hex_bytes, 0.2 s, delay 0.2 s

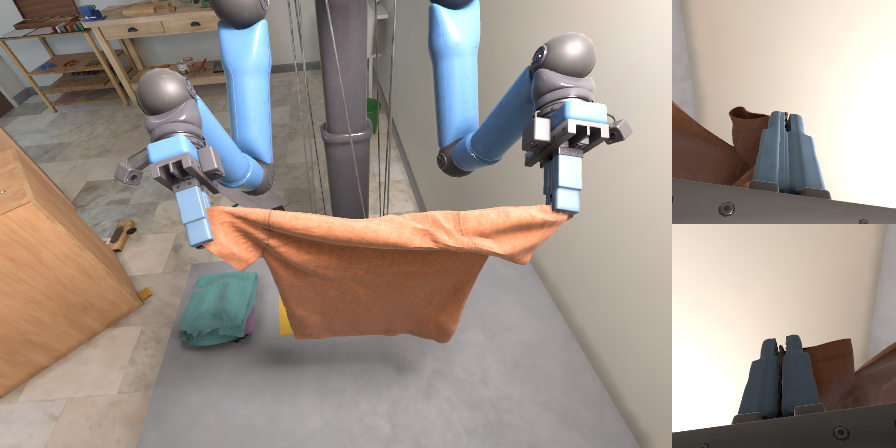R -191 297 262, 31 46 -83, -4 88 47, 7. L 273 298 291, -21 45 -87, 3 -88 -47, 3. Base. Camera 1643, -5 73 68, 100 6 0

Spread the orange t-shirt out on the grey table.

800800800800800800F01800800800800800800F367F6A207FF
